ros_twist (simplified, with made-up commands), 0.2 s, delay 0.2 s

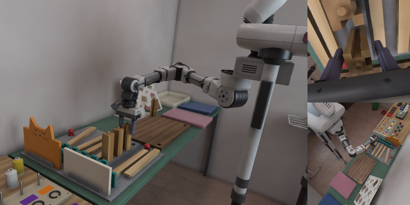R 653 199 888, 0 0 -100, 100 0 0, 57. Base. Camera 96 1020 1318, 45 -85 -27, -87 -49 10

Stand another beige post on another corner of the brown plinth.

twist: {linear: {x: 0.000, y: 0.000, z: 0.000}, angular: {x: 0.00, y: 0.00, z: 0.00}}
gripper: {position: 0.017}
cmd_vel: {linear: {x: 0.000, y: 0.000}, angular: {z: 0.00}}
